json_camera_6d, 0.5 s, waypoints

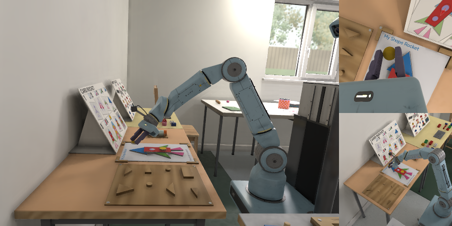R -147 107 907, -66 69 -30, -58 -21 79, 29. Base. Camera 349, 6 -98 -19
{"arm": {"position": [-0.147, 0.107, 0.907], "rotation": [-0.483, -0.688, -0.541, -0.581, -0.210, 0.786], "gripper": 0.029}, "base": [0.000, 0.000, 0.000]}

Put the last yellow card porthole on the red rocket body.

{"arm": {"position": [-0.083, 0.118, 0.956], "rotation": [-0.386, -0.698, -0.603, -0.699, -0.205, 0.685], "gripper": 0.023}, "base": [0.000, 0.000, 0.000]}
